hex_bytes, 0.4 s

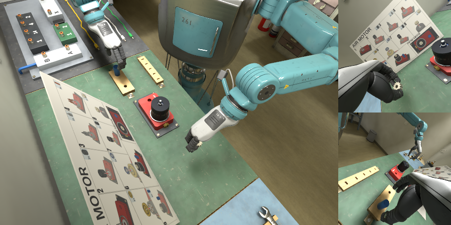R -158 526 564, 0 100 0, 64 0 -77, 69, tips 15 5 124, 22 88 126, 4 89 126. L 120 510 237, 0 100 0, 80 0 60, 17, tips 15 -30 124, 24 -61 126, 6 -63 125. Base. Camera 621, 6 84 54, 100 -8 0

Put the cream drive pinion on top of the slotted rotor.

800800800800800800488800800800800800800800800800D427CD6E280D7F288DF8B800800800800800800800800800800800800
